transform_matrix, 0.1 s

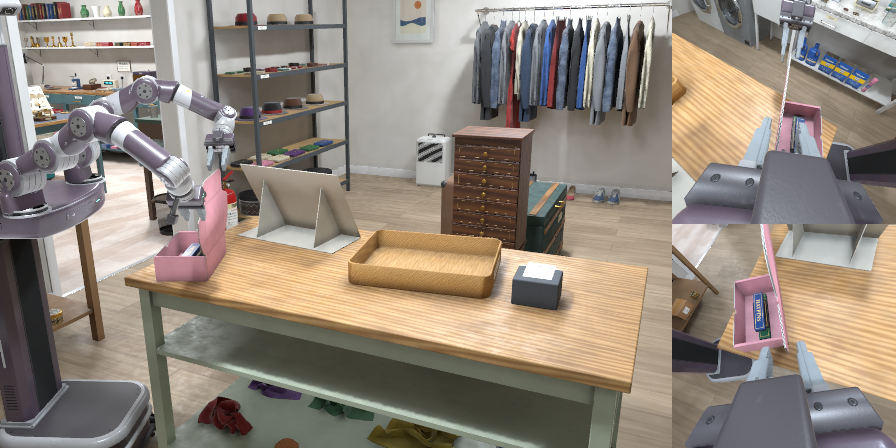R 561 -198 1015, -2 70 -71, 100 2 -1, 36. L 554 97 1096, 2 -81 -59, -100 -2 -1, 36. Base. Camera 1098 -1895 1514, -8 95 -30, 100 7 -2
right matrix: -0.005 1.000 -0.021 0.561 0.715 0.018 0.699 -0.198 0.700 -0.012 -0.714 1.015; gripper: 0.036
left matrix: 0.000 -1.000 0.021 0.554 -0.589 -0.017 -0.808 0.097 0.808 -0.013 -0.589 1.096; gripper: 0.036
base: 0.000 0.000 0.000

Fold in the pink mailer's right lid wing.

right matrix: -0.003 1.000 -0.011 0.558 0.712 0.010 0.702 -0.177 0.702 -0.005 -0.712 0.995
left matrix: -0.008 -1.000 0.025 0.552 -0.589 -0.016 -0.808 0.078 0.808 -0.021 -0.588 1.080
